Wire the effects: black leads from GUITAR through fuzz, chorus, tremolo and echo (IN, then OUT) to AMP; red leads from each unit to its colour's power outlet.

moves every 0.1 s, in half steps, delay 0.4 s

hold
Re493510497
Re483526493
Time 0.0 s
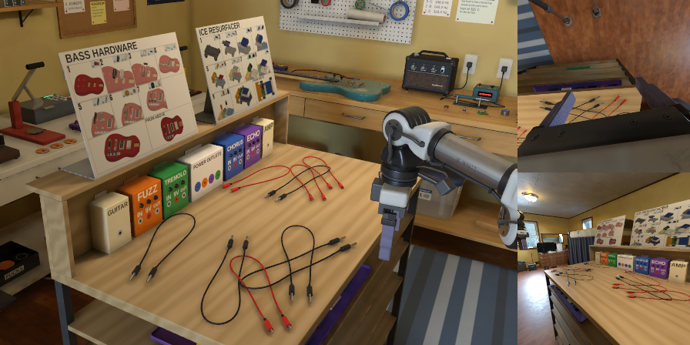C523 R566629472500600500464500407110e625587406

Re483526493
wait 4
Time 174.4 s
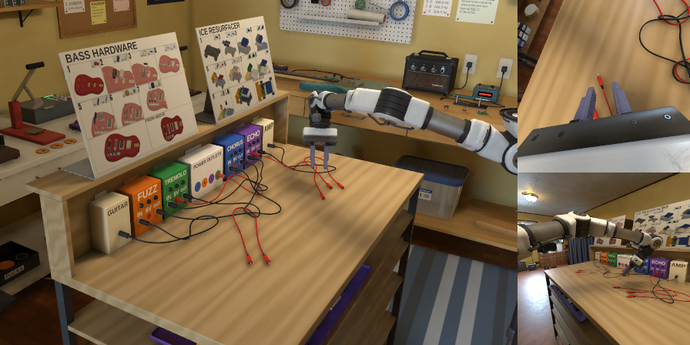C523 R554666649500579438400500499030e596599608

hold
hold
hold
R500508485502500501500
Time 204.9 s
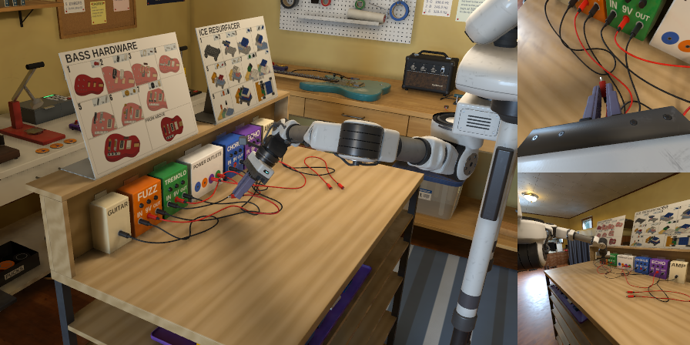C523 R487668601440579487478500598010e559598530

R465528570500546500500
R452554554500526500500
R458546535
R471522518
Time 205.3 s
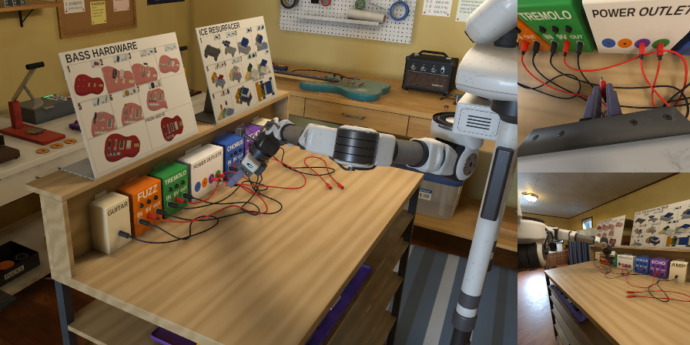C523 R482667620441579517528500596010e557601532

R482506508
R490504504
R493502501
R497500503
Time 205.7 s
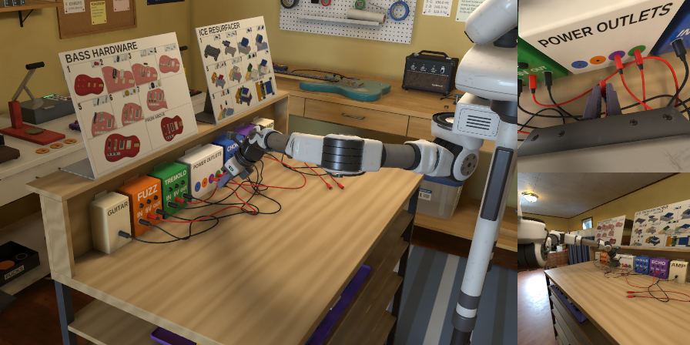C523 R474675633447579531549500587010e551609539

hold
hold
hold
R493498501
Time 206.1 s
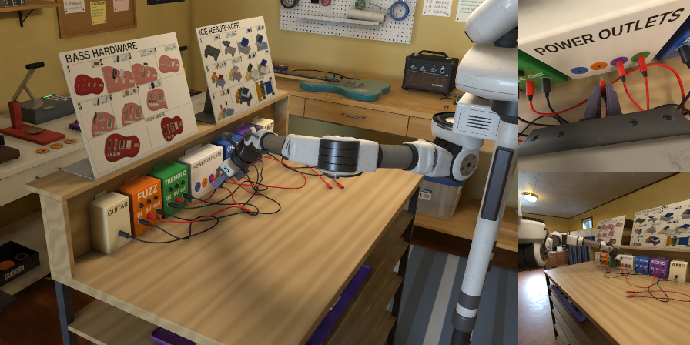C523 R471676634446579530549500587010e549610541

R487498506
R484500508
R486502507
R487500506
R491500507
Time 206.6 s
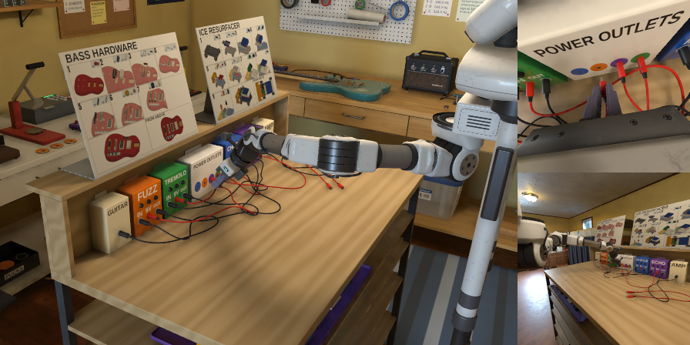C523 R470676634446579530549500587010e549610542

R491500507
R491500505
R494500504
hold
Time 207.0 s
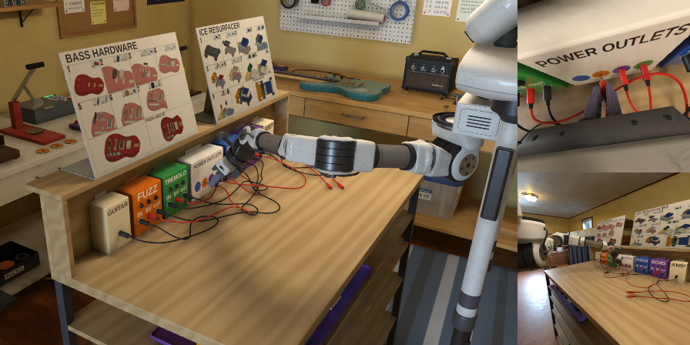C523 R467676636446579530549500587010e548611545

hold
R489500506501502503500
R481498510
R478498511
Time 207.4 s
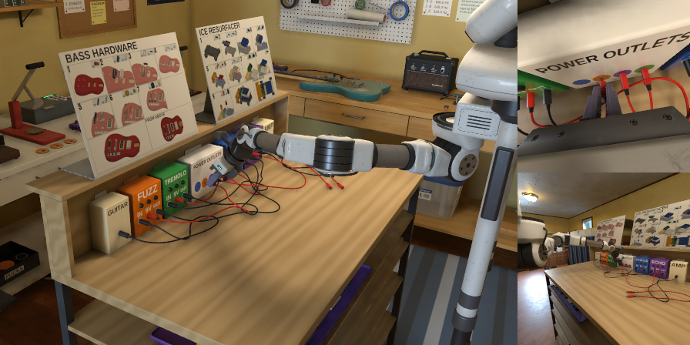C523 R466676636447579530549500587010e547612546

R478498513
hold
R486498507
R491498505
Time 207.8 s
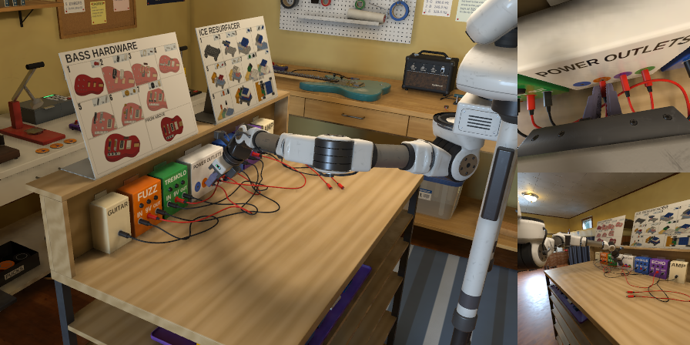C523 R465676637447580530549500587010e547612547

R497498501
R500498500
R503498499
hold
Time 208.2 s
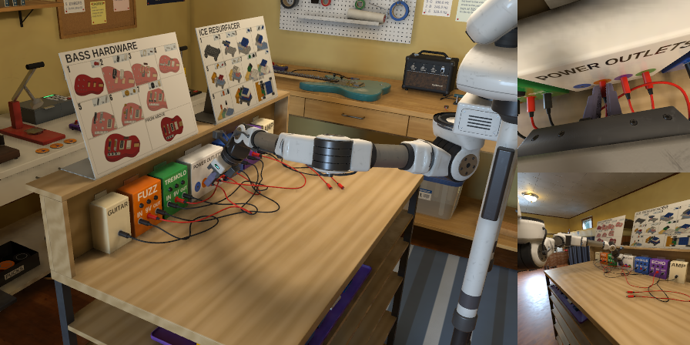C523 R464676637448580530549500587010e546612548

hold
R503498499500500500511
hold
hold
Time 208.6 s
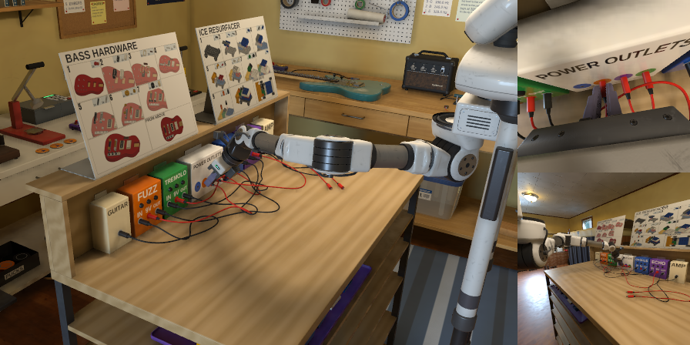C523 R464676637446579531549500587010e547612547

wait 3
R502498501
R509486495
R521470491500502500500
R542448487500512500500
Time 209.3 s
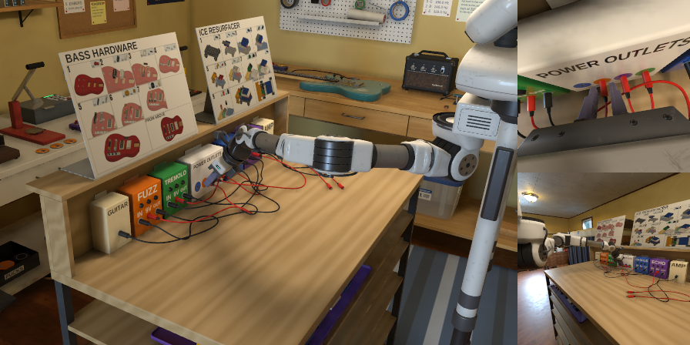C523 R465676637446578531549500587021e547612547

R562436491500528500509
R569454504500548500500
R568480523500564500500
R564498534500570500500
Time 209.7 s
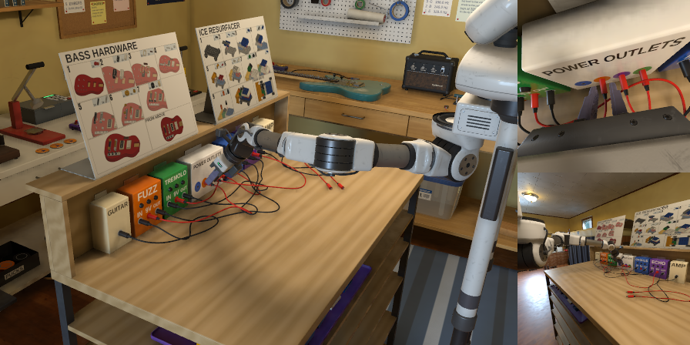C523 R467673636446578531550500587021e548610545

R564502534500572500500
R565502531500572500500
R564500528500572500500
R564500528500574500500
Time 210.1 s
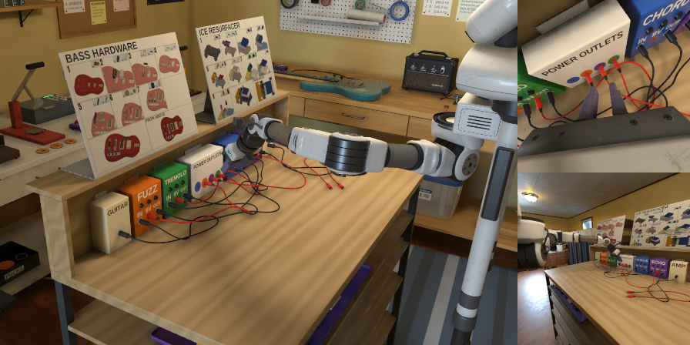C523 R480663637458578546574500567025e553608535

R564502528500574500500
R567502527500572500500
R566502524499572502500
R565500522499572502500
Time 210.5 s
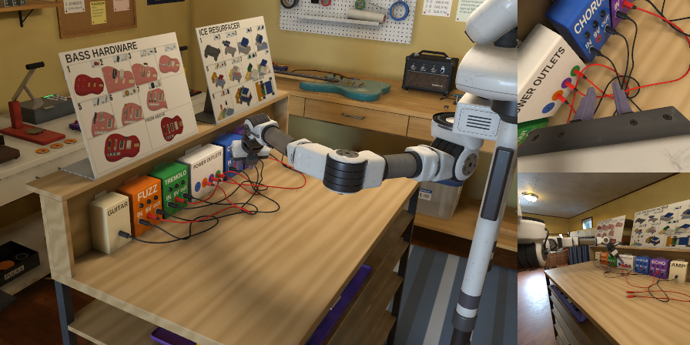C523 R494663644487578561598500521030e552619534

R565500522500572500500
R563502519500572500500
R562502518500572500500
R562502518497572501500
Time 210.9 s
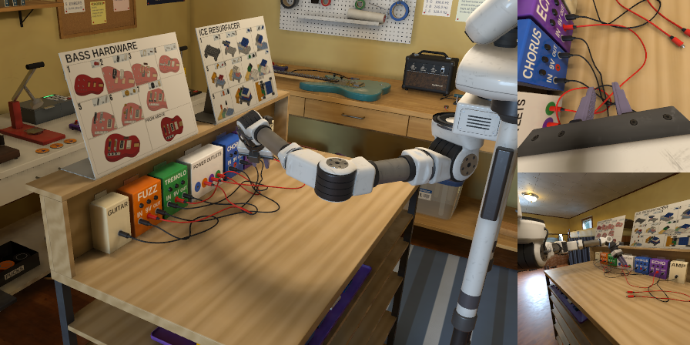C523 R508664650519579559595501468030e548626542

R560502518497572501500
R559500515500572500500
R557500514500570500500e492484574
R556502516499570502500e493464575
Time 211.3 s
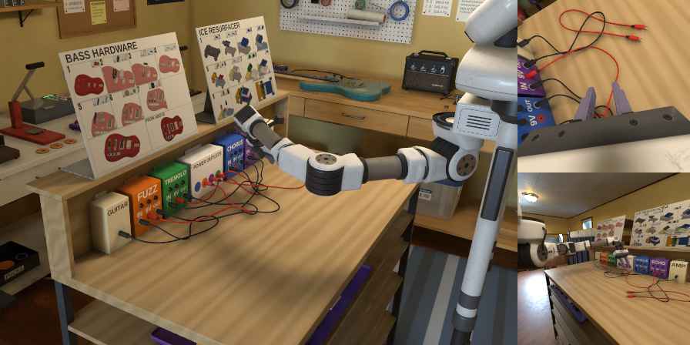C523 R522664654547578541565501424030e544628555

R554500515499572502500
R554500515500572500500
R552506515498570499500
R550502516500570500500
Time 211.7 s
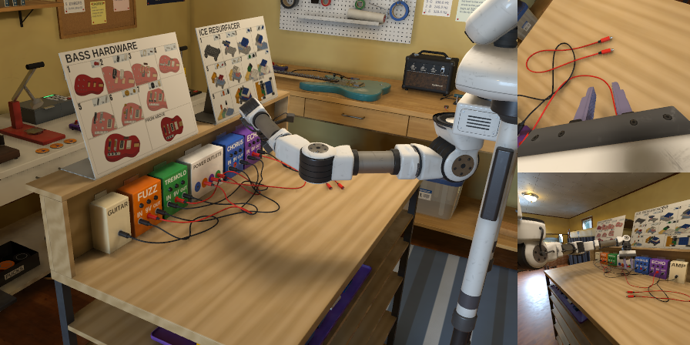C523 R534664657561579511518501402030e541627572

R549500518500572500500e531364579
R547500517499572502500e535356583
R543494515501574503500e535410574
R546500521500572500500e526478564
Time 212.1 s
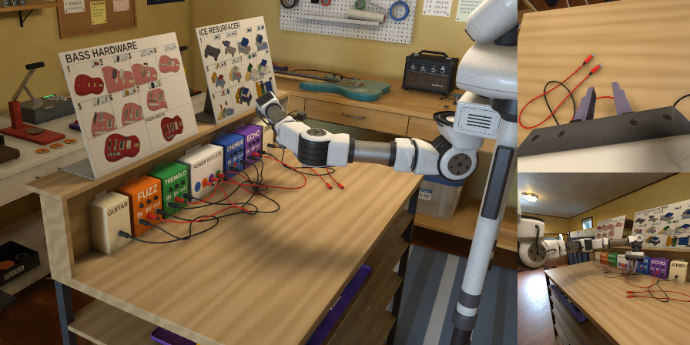C523 R546664661558579479465500406030e541623588

R539512520500568500500e525486560
R534536518500556500500e525486551
R527558513500542500500e517506539
R512556507500522500500
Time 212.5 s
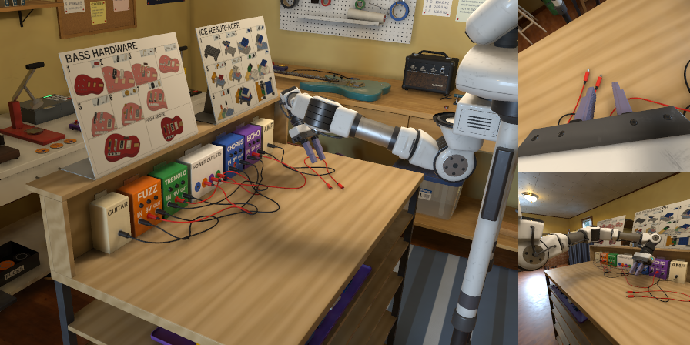C523 R556664664538579453422500437030e547604604

R503542503
R500524500502500501500
R500512500
hold
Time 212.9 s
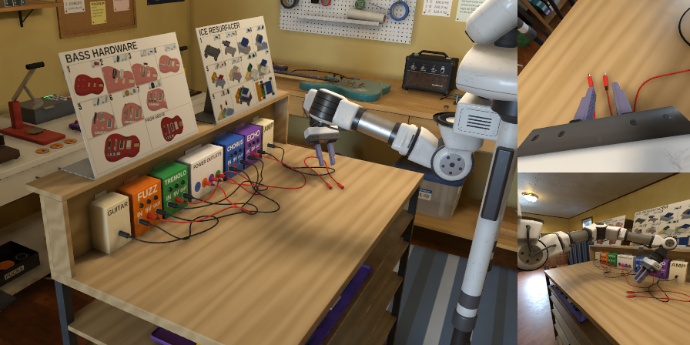C523 R563671668516579441403500474030e552603615

R500502500500500500500
R500500500
hold
R499500497
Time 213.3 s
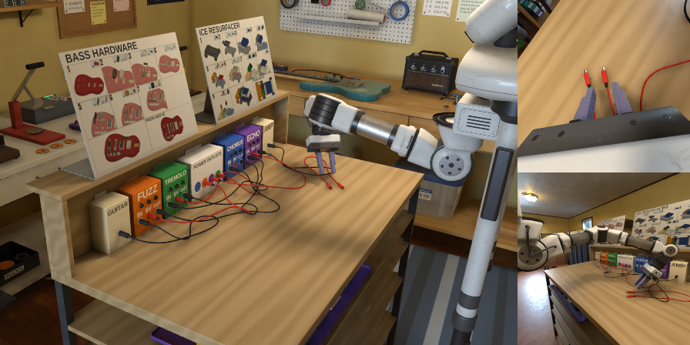C523 R564677668514579440403500477030e552606616

R500506485
R501514470
R503522465
R503530467498498499500
R502532479
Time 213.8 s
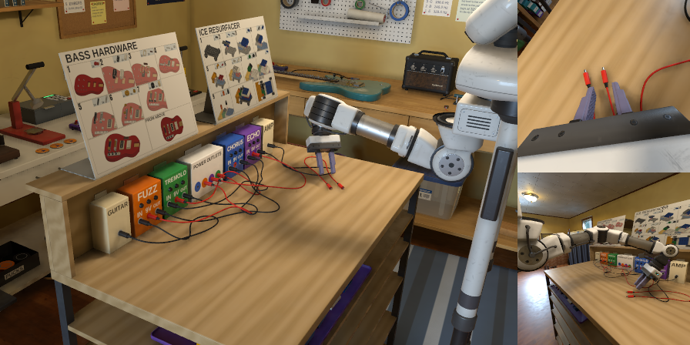C523 R564677668514579440403500477030e552607616

R500530489
R501518496
hold
R500502500500500500469
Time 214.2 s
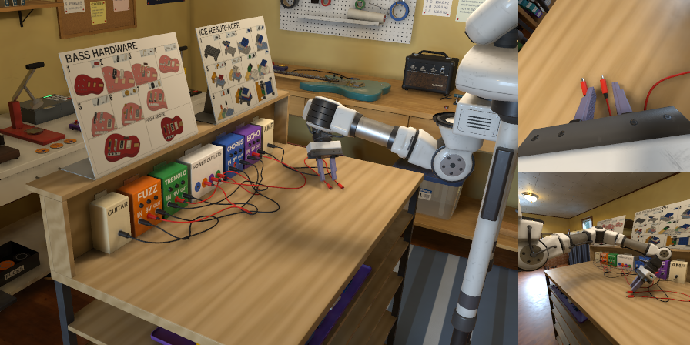C523 R564682662514579440403500477030e549608611

hold
hold
hold
hold
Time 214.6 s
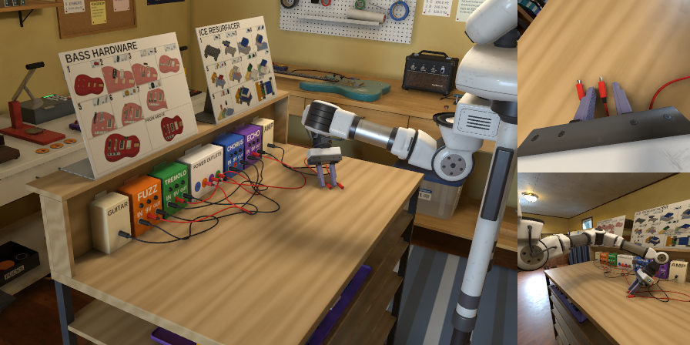C523 R564686660514579440403500476030e548610611

hold
hold
hold
R502486501
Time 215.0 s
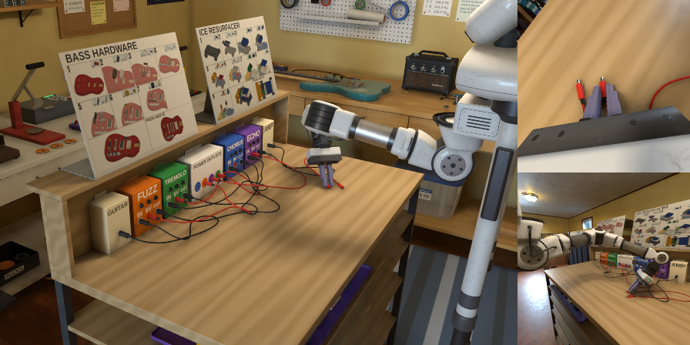C523 R564686660514579440403500476010e548610611

R500464500
R496434500500490500500e502460484
R491416501500476500500e502454479
R485434505501456498500e497472471
R478468506501440498500e491494468
R474490507498432499500e488504465
R474496507498432499500e487506462
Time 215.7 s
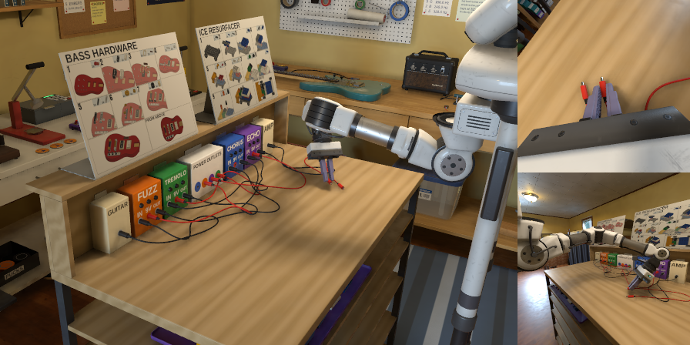C523 R564678660516579440403500474010e549605609

R475498509501432498500e486506454
R472498510500432500500e487506452
R471498512500432500500e490500451
R471500512500432500500e492498445
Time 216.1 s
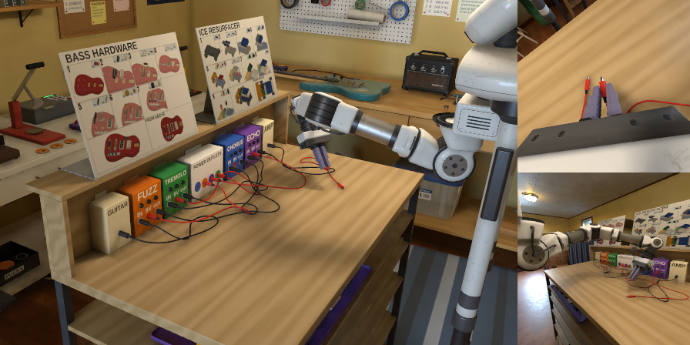C523 R560669661538579451421500438010e547602603

R470498511500432500500e493496441
R467498513500432500500e495494442
R466498514500432500500e500486442
R465498512500432500500e502484441
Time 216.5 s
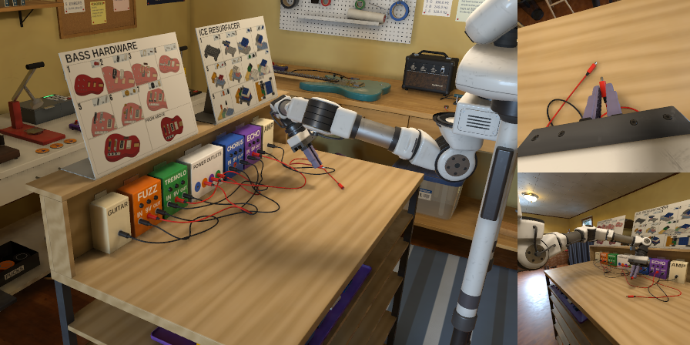C523 R554669663557578476461500408010e545603593

R463498511502432501500e503486439
R461498510502434501500e508482438
R461498510501434498500e511476446
R461500510501432498500
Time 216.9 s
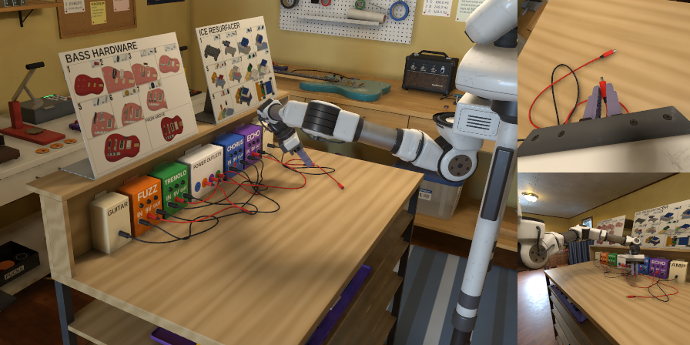C523 R547669666561579506511500401010e544601581

R459500510500432500500e512484449
R458498509500432500500e511490451
R456498508500432500500e513486458
R457498506500432500500e515480467
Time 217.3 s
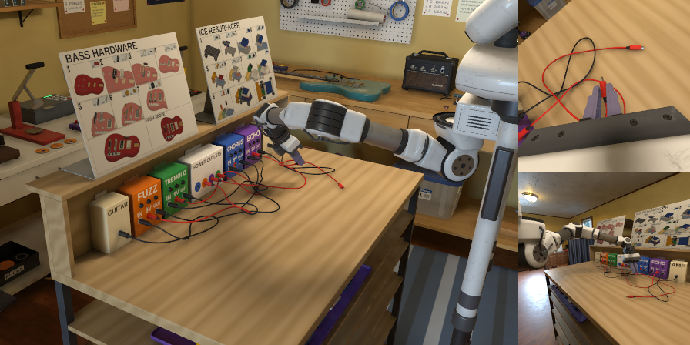C523 R539668668551578535557500418010e545597569

R455498504500432500500e516474476
R455498504500432500500e516464492
R455500504500432500500e521444513
R459502501498432499500e528426537
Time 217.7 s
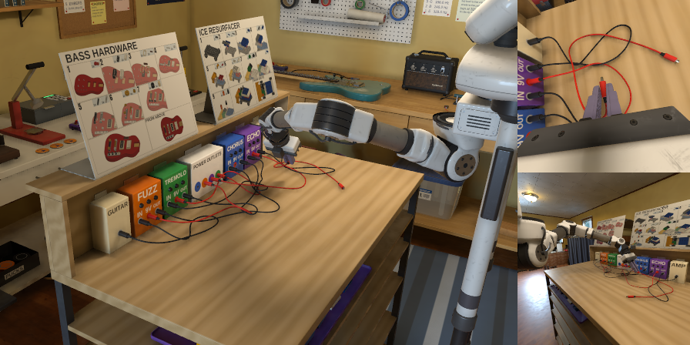C523 R530668670528578555590500456010e548594559

R463500500498440499500e528432544
R468498498500450500500e518460531
R468498498500452500500e506486517
R467498497501448498500e498498516
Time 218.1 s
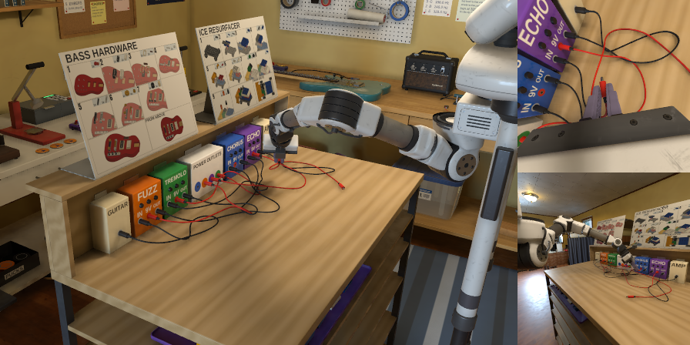C523 R520668671498578562600500504010e551586557

R464498498500442500500e491510518
R461498495500436500500e480532513
R457498495500434500500e468556509
R449520503500446500500e456586517
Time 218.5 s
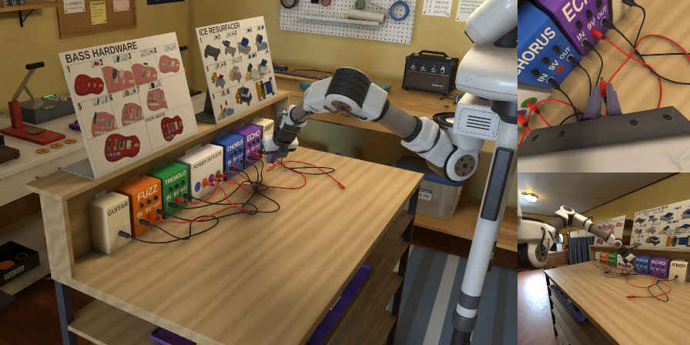C523 R513668671474579556591500542010e555577564

R442548515502464501500e452612522
R451550521502482501500e465596523
R465530516500492500500
R480508511
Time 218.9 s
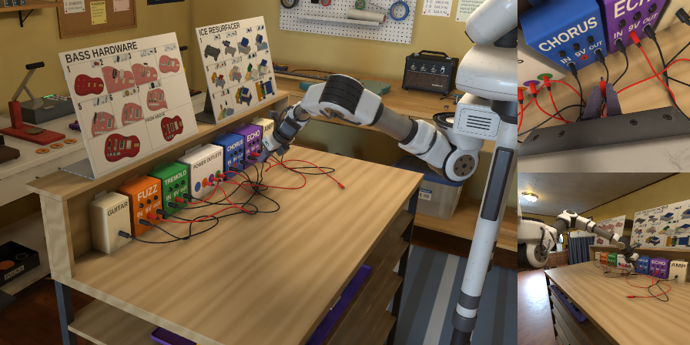C523 R505667670453579539564500577010e551584567

R489504506
R494502504
R497500503
R497498501
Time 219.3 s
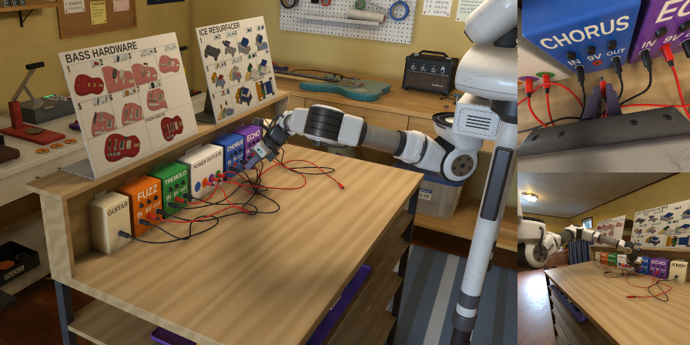C523 R495676673447579531549499587010e544601571

R497500501
hold
hold
R490500504499500502500
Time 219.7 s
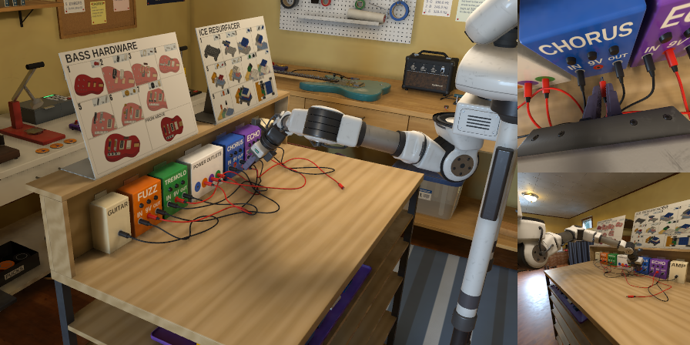C523 R493676674447579530549499587010e544602573

R480498507
R480500507
R484500507
R489500506
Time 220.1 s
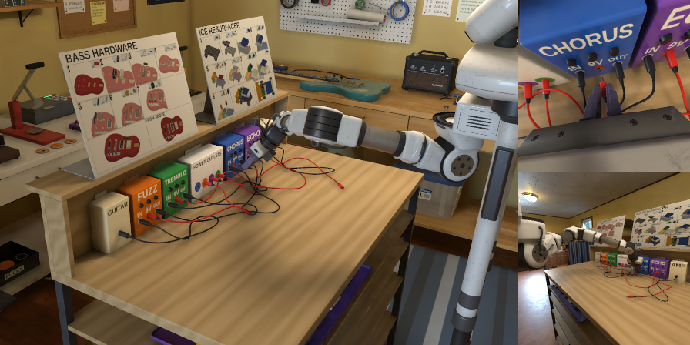C523 R493676675447579530549499587010e543602573

R491500507
R494500504
hold
hold
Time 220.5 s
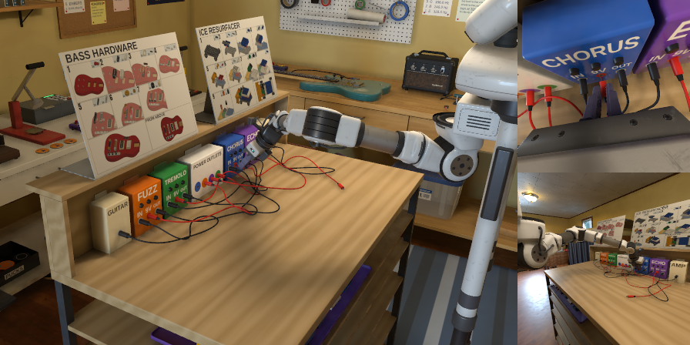C523 R489676676446579530549500587010e543604575

R497500503
R489500506501500503500
R480500511
R478500513
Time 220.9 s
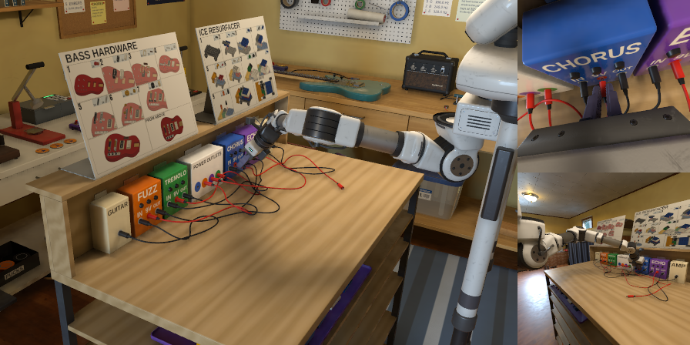C523 R488676676447579530549500587010e543604576

R480500511
R485498509
hold
R491500505
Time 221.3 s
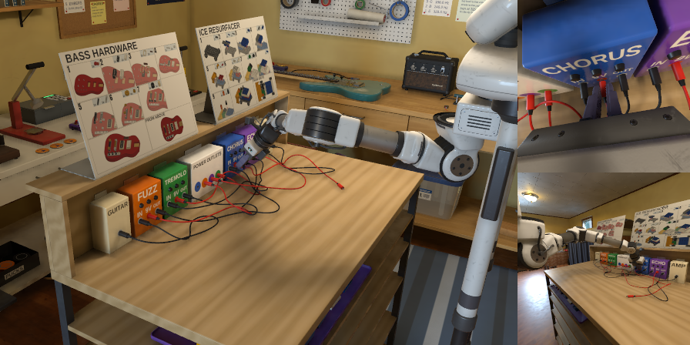C523 R487676677447579529549501587010e543604577

R497500501
R500500500
R503498499
hold
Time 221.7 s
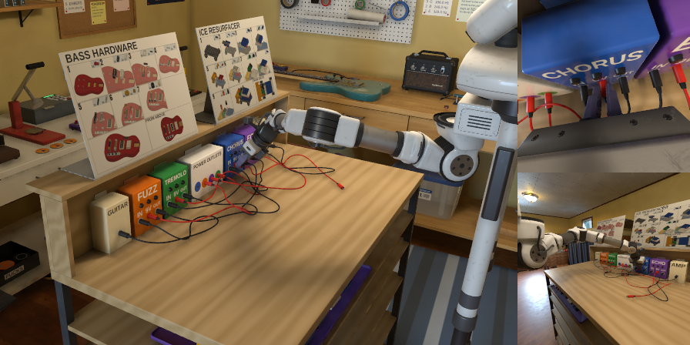C523 R487676677447580529549501587010e543605577

R503498499502500501500
hold
hold
R500500500
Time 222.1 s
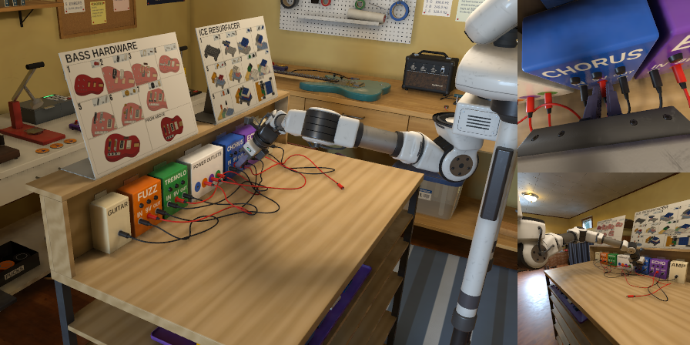C523 R487676677446579530549500587010e543605577

hold
hold
hold
R501500498500500500512
hold
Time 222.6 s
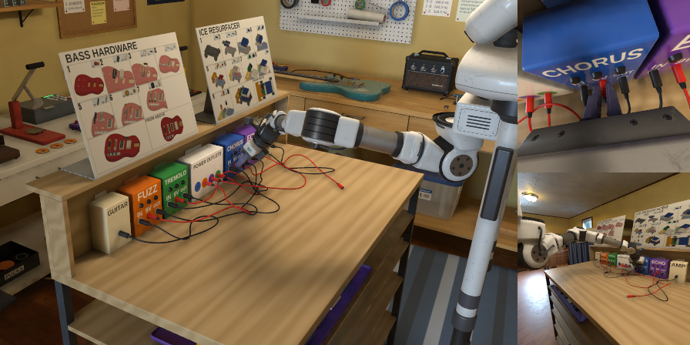C523 R487676677446578531549500587010e543605576

hold
R500498500
R503494499
R513482494
R527464487500506500500
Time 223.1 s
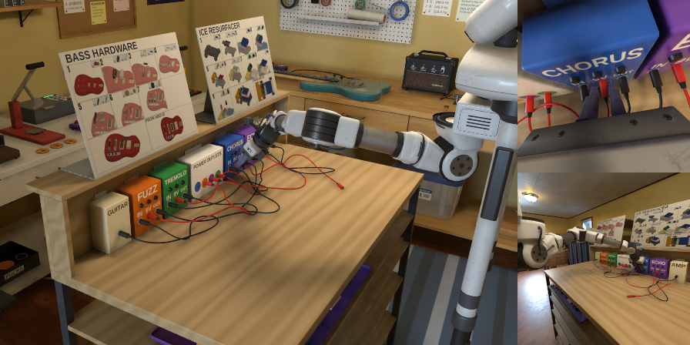C523 R487676677446578531549500587022e543605576

R549442481500516500500
R561438482500530500508
R563460493500550500500
R557488504500566500500
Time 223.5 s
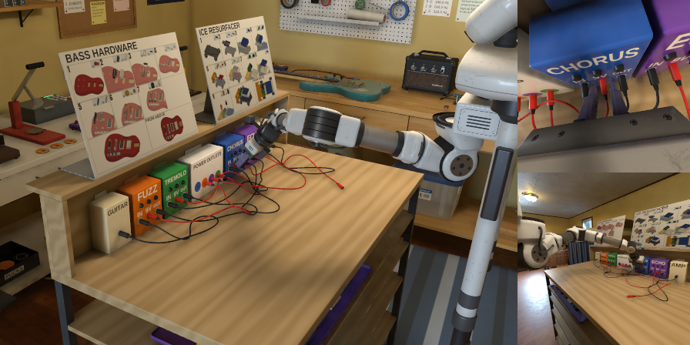C523 R489674676446578531549500587022e543604575

R555500509500572500500
R555502509500572500500
R555500507500570500500
R554500505500570500500
